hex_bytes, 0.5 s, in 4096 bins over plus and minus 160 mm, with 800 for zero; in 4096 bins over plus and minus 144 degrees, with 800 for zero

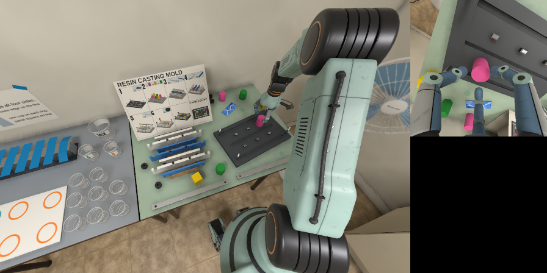R 302 624 540, 1 100 2, -92 2 -38, 49, tips 0 -32 147, 28 16 147, -28 16 147. Base. Camera 1515, 0 84 54, 100 0 0

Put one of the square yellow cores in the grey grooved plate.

5095807057FC809A689D88007D17FC82680E7FF7D880E800800800800
